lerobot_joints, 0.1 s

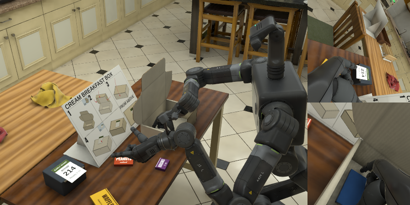R joints 80 17 -81 109 35 -105 102, 495 -7 20, 4 6 -100, 94 -34 2, 70, tips 15 -12 123, 15 102 125, 6 44 66, -10 41 58, -22 41 53. L joints 41 41 2 119 31 -81 123, 594 343 239, 82 -54 -19, -43 -81 41, 72, tips 15 12 123, 16 -105 124, 6 -44 74, -10 -40 66, -22 -39 60. Torso joints 184. Base. Camera 360 1226 969, 12 -84 -53, -99 -14 -1
{"right_j1.pos": 80.0, "right_j2.pos": 16.8, "right_j3.pos": -81.3, "right_j4.pos": 108.7, "right_j5.pos": 34.8, "right_j6.pos": -105.1, "right_j7.pos": 102.4, "right_grip.pos": 73, "right_thumb_x.pos": 14.5, "right_thumb_y.pos": -11.9, "right_thumb_z.pos": 123.0, "right_index_x.pos": 15.1, "right_index_y.pos": 102.2, "right_index_z.pos": 124.6, "right_middle_x.pos": 6.3, "right_middle_y.pos": 44.0, "right_middle_z.pos": 66.0, "right_ring_x.pos": -10.2, "right_ring_y.pos": 41.1, "right_ring_z.pos": 58.4, "right_little_x.pos": -22.2, "right_little_y.pos": 41.1, "right_little_z.pos": 52.6, "left_j1.pos": 41.1, "left_j2.pos": 40.9, "left_j3.pos": 1.5, "left_j4.pos": 119.2, "left_j5.pos": 31.1, "left_j6.pos": -80.6, "left_j7.pos": 122.7, "left_grip.pos": 75, "left_thumb_x.pos": 15.1, "left_thumb_y.pos": 12.3, "left_thumb_z.pos": 123.0, "left_index_x.pos": 15.6, "left_index_y.pos": -105.5, "left_index_z.pos": 123.8, "left_middle_x.pos": 5.9, "left_middle_y.pos": -43.7, "left_middle_z.pos": 74.3, "left_ring_x.pos": -10.0, "left_ring_y.pos": -39.7, "left_ring_z.pos": 66.0, "left_little_x.pos": -21.6, "left_little_y.pos": -39.2, "left_little_z.pos": 59.9, "t1.pos": 184.2, "forward.pos": 0.0, "left.pos": 0.0, "turn_left.pos": 0.0}

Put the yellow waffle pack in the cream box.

{"right_j1.pos": 80.8, "right_j2.pos": 18.9, "right_j3.pos": -77.9, "right_j4.pos": 113.0, "right_j5.pos": 36.2, "right_j6.pos": -107.5, "right_j7.pos": 104.1, "right_grip.pos": 73, "right_thumb_x.pos": 14.6, "right_thumb_y.pos": -10.9, "right_thumb_z.pos": 124.0, "right_index_x.pos": 14.7, "right_index_y.pos": 103.2, "right_index_z.pos": 124.3, "right_middle_x.pos": 6.3, "right_middle_y.pos": 44.1, "right_middle_z.pos": 72.0, "right_ring_x.pos": -10.3, "right_ring_y.pos": 40.5, "right_ring_z.pos": 62.5, "right_little_x.pos": -21.0, "right_little_y.pos": 39.4, "right_little_z.pos": 57.3, "left_j1.pos": 40.4, "left_j2.pos": 44.8, "left_j3.pos": 0.0, "left_j4.pos": 114.0, "left_j5.pos": 35.5, "left_j6.pos": -77.2, "left_j7.pos": 112.9, "left_grip.pos": 75, "left_thumb_x.pos": 15.0, "left_thumb_y.pos": 11.9, "left_thumb_z.pos": 123.1, "left_index_x.pos": 15.7, "left_index_y.pos": -105.6, "left_index_z.pos": 124.2, "left_middle_x.pos": 5.8, "left_middle_y.pos": -43.3, "left_middle_z.pos": 75.0, "left_ring_x.pos": -10.0, "left_ring_y.pos": -39.8, "left_ring_z.pos": 65.8, "left_little_x.pos": -21.4, "left_little_y.pos": -39.1, "left_little_z.pos": 59.8, "t1.pos": 184.2, "forward.pos": 0.0, "left.pos": -0.1, "turn_left.pos": 0.0}
